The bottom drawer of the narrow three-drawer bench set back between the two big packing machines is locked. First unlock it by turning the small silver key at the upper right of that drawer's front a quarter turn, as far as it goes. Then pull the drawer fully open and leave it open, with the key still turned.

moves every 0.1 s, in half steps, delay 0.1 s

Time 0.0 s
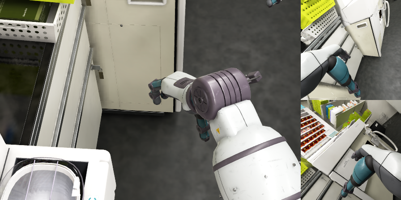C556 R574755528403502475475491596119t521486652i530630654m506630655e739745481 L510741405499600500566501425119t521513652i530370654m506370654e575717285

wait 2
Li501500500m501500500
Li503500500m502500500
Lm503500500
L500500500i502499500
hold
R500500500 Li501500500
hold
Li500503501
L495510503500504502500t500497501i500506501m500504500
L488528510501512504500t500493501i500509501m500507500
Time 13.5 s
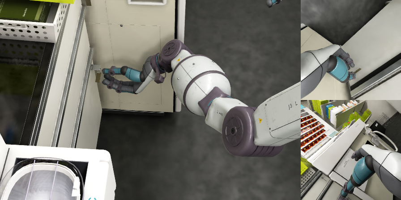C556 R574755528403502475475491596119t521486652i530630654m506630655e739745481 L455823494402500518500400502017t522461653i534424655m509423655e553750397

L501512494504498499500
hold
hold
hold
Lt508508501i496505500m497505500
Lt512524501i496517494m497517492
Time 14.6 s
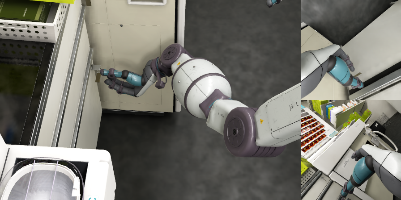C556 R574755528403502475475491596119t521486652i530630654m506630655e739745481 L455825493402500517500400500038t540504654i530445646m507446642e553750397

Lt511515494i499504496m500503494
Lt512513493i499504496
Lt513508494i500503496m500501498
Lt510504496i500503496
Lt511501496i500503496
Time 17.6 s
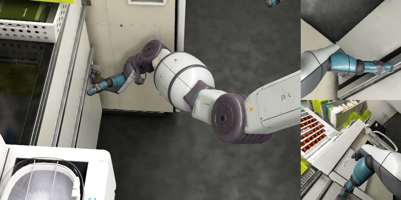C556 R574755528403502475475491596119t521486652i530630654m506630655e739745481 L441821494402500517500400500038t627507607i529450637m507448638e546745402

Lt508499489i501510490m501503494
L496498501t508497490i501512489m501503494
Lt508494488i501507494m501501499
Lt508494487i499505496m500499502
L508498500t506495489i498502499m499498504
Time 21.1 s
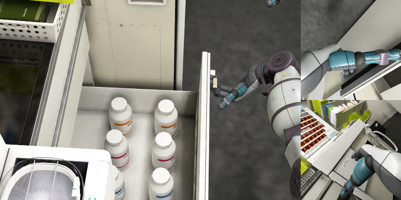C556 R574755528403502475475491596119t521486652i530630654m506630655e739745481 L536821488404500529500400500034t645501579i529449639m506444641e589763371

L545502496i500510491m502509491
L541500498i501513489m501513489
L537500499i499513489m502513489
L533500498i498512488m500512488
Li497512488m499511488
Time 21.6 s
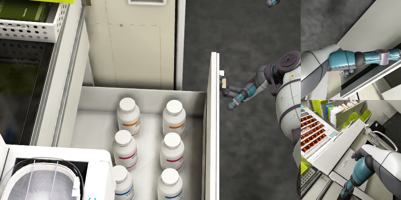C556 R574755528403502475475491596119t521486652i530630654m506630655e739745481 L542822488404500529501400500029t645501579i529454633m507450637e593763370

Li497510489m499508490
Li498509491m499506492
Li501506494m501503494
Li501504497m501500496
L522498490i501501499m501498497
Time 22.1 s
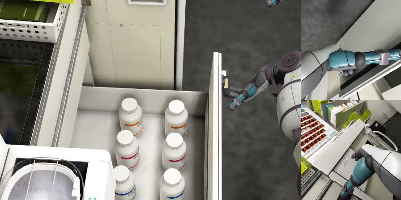C556 R574755528403502475475491596119t521486652i530630654m506630655e739745481 L542822488404499529501400500026t645501579i528458630m507452634e592763370

L515498476i501499501m500498498
L510500457i501499501m500500498
L507498442m500504498
L512488435500510500500i500501499m501507497
L520472435500520500500i499501499m501510495
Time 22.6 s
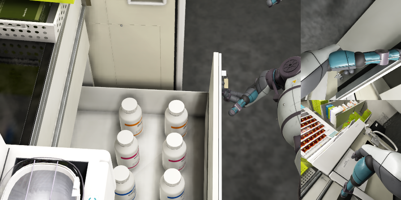C556 R574755528403502475475491596119t521486652i530630654m506630655e739745481 L542821480404500529500400500031t645501579i530455633m507446638e591762360

L535456444500528500500m501511492
L543442457500528500500m500504497
L546436472500520500500m499497502
L548436483500512500500m499495503
L545440490m500495503
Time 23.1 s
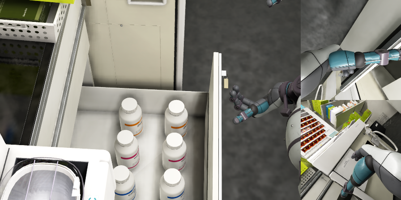C556 R574755528403502475475490596119t521486652i530630654m506630655e739745481 L552808469412501547499400500026t645501580i529455632m507453633e587757340

L538448491
L533458496
L527466497502500502500
L517478497
L506488499
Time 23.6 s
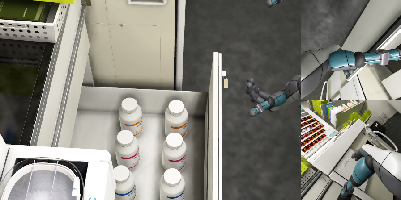C556 R574755528403502475475491596119t521486652i530630654m506630655e739745481 L560798468413501549499400500028t645501580i529455632m507450635e590757337

hold
hold
hold
Li500495506m499488510
Li500486510m499486511
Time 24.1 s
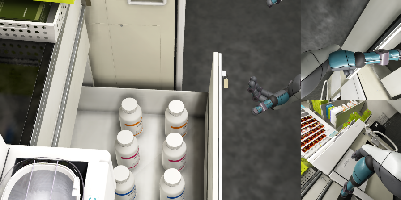C556 R574755528403502475475491596119t521486652i530630654m506630655e739745481 L561796468413500549500400500028t645501580i529455633m507449636e591757337

Li500486510m500485510
Li500485509m500484509
Li500484508m500483508
Li500483507m500483507
Li500483506m500482506
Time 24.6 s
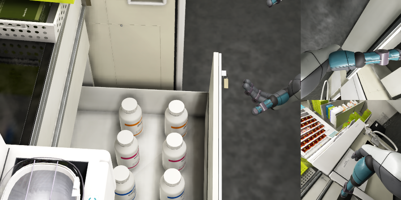C556 R574755528403502475475491596119t521486652i530630654m506630655e739745481 L561796468413500549500400500057t645501580i529428650m507419654e591757337

Li500482505m500482505
Li500482504m500482503
Li500482502m500484501
Li500482501m499486499
Li500486501m499486499
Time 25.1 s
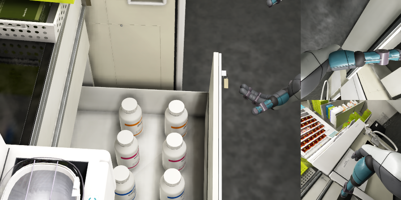C556 R574755528403502475475491596119t521486652i530630654m506630655e739745481 L561796468413500549500400500085t645501579i529399656m506392659e591757337

Li500491501m500487498
Li500493500m500487497
Li500492500m500487497
Li500493500
Li500494500m500495499
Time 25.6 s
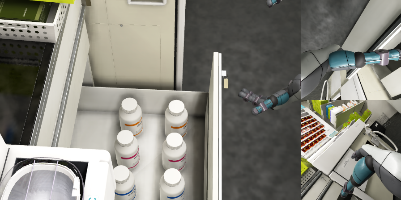C556 R574755528403502475475491596119t521486652i530630654m506630655e739745481 L561796468413500549500400500103t645501579i529383656m506372655e591757337

Li500493499m500498499
Li500492498
Li501491498
hold
hold
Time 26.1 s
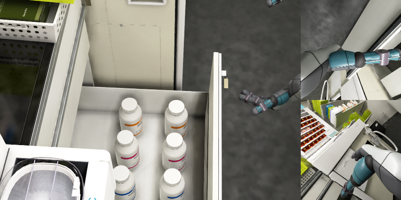C556 R574755528403502475475491596119t521486652i530630654m506630655e739745481 L561796468413500549500400500110t645501579i530372654m506370654e591757337

hold
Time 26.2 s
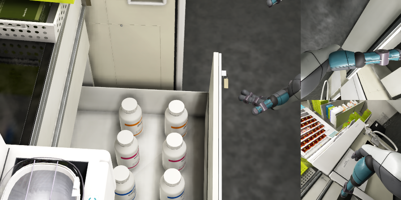C556 R574755528403502475475491596119t521486652i530630654m506630655e739745481 L561796468413500549500400500111t645501579i530371654m506370654e591757337

Li500499500
done
